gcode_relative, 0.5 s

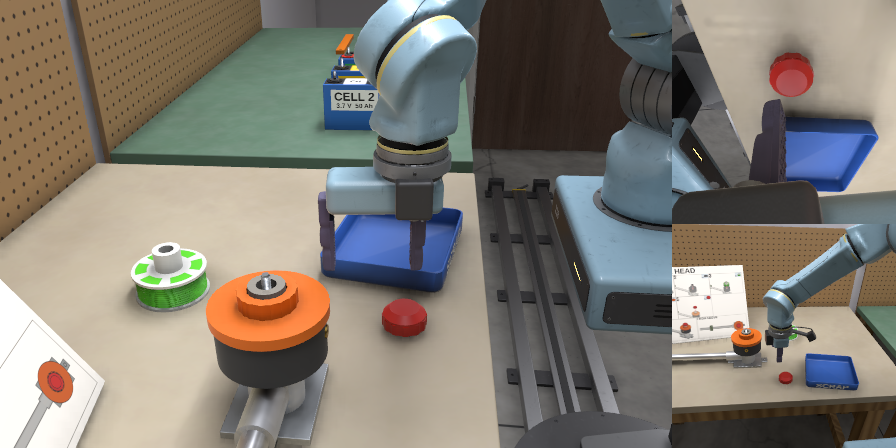R 401 368 103, 0 2 -100, 99 11 0, 72. Camera 382 917 426, 14 -87 -46, -99 -14 -3

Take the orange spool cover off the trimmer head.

G91 G1 X60.2 Y70.2 Z58.3 A-0.1 B0.1 C0.2 S72.0
